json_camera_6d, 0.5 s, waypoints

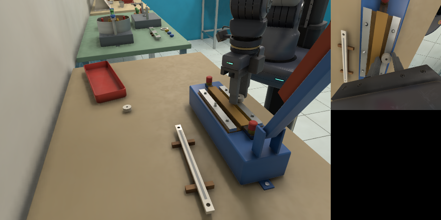R 189 -37 591, 6 84 54, 73 -41 55, 34. Base. Camera 399, -5 -84 -54
{"arm": {"position": [0.189, -0.037, 0.591], "rotation": [-0.684, -0.361, 0.635, 0.728, -0.406, 0.553], "gripper": 0.034}, "base": [0.000, 0.000, 0.000]}

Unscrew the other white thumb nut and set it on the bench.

{"arm": {"position": [0.189, -0.037, 0.591], "rotation": [-0.675, -0.366, 0.641, 0.736, -0.403, 0.545], "gripper": 0.000}, "base": [0.000, 0.000, 0.000]}
